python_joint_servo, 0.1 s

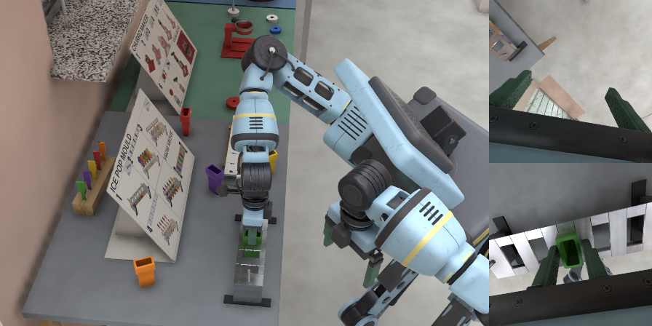R joints -10 134 32 127 107 -58 98, 416 -269 100, 0 -1 -100, -62 -78 0, 34. L joints 156 22 -86 94 -56 104 -103, 427 71 364, 0 0 -100, 0 100 0, 110. Torso joints 346. Base. Camera 1026 577 1316, -41 -61 -68, -84 55 2
right.servo_j([-0.175, 2.335, 0.565, 2.212, 1.869, -1.020, 1.703])
right.gripper.move(0.034)
left.servo_j([2.724, 0.391, -1.496, 1.635, -0.975, 1.817, -1.800])
left.gripper.move(0.110)
torso.move(0.346)
base.move(0.000, 0.000, 0.000)

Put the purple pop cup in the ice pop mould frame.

right.servo_j([-0.106, 2.310, 0.579, 2.208, 1.932, -1.084, 1.668])
base.move(0.000, 0.000, -0.001)
